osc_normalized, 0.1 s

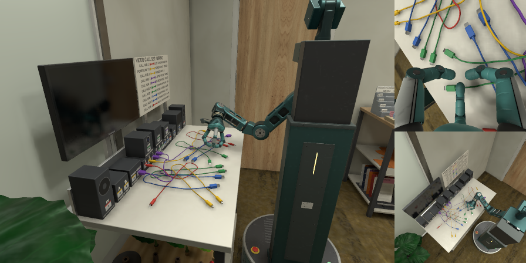R -35 455 52, -54 8 -84, 83 22 -52, 22, tips 0 -19 137, 17 10 136, -16 10 136. Base. Camera -1078 285 535, 91 22 -35, 23 -97 -1

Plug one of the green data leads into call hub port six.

[-0.081, 0.015, -0.022, -0.081, 0.011, 0.050, 0.71, 0.000, 0.000, 0.000, 0.000, 0.000, 0.000, 0.000, 0.000, 0.000, 0.000, 0.000, 0.000]
